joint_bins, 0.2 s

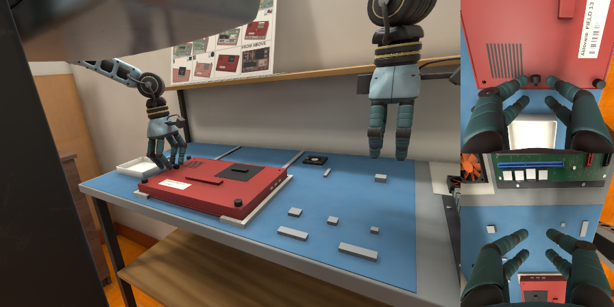R joints 100 61 -125 125 -102 65 65, 368 -227 927, 0 0 -100, -100 0 0, 26, tips 19 -21 131, 19 21 131, -19 21 131, -19 -21 131. L joints 80 78 -119 120 -109 55 -133, 331 306 852, -1 -9 -100, -100 0 1, 25, tips 18 20 131, 19 -21 131, -19 -20 131, -19 20 131. Torso joints 781. Base. Camera -114 -250 1073, 76 57 -30, 57 -81 -11

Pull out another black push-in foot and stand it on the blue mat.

128 128 128 128 128 128 128 60 128 128 128 128 128 128 128 128 128 128 128 128 134 103 120 131 109 160 164 58 128 128 128 128 128 128 128 128 128 128 128 128 128 128 128 128
